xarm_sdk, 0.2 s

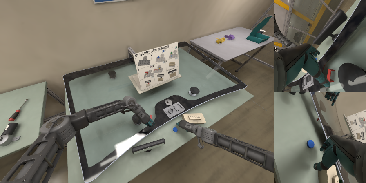R 487 -341 884, 33 -18 -93, 48 88 0, 34, tips 15 13 125, 15 80 125, 6 44 75, -10 40 66. L 487 -43 975, 28 -33 -90, 76 65 0, 96, tips 15 12 123, 21 -106 124, 4 -106 125, -13 -107 122. Base. Camera 234 6 1655, 60 5 -80, 8 -100 0
right.set_servo_cartesian([486.8, -341.4, 884.0, 179.9, 22.1, 151.1])
right.set_gripper_position(301)
right.move_thumb(15.2, 12.9, 124.6)
right.move_index(15.1, 80.3, 125.3)
right.move_middle(6.2, 43.6, 74.6)
right.move_ring(-9.9, 40.2, 66.0)
left.set_servo_cartesian([487.1, -43.1, 975.3, 179.9, 25.4, 130.3])
left.set_gripper_position(850)
left.move_thumb(15.0, 12.0, 123.1)
left.move_index(21.1, -105.7, 124.2)
left.move_middle(4.0, -106.2, 125.3)
left.move_ring(-12.5, -106.9, 121.5)
base.move(0.0, 0.0, 0.0)

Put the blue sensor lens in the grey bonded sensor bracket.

right.set_servo_cartesian([477.7, -321.5, 890.5, 179.9, 22.1, 151.0])
right.move_thumb(15.2, 12.8, 124.6)
right.move_index(15.1, 80.5, 125.3)
right.move_middle(6.1, 42.9, 74.6)
right.move_ring(-9.9, 39.5, 66.1)
left.set_servo_cartesian([487.0, -43.1, 975.3, 179.9, 25.4, 130.3])
base.move(-0.1, 0.2, 0.0)
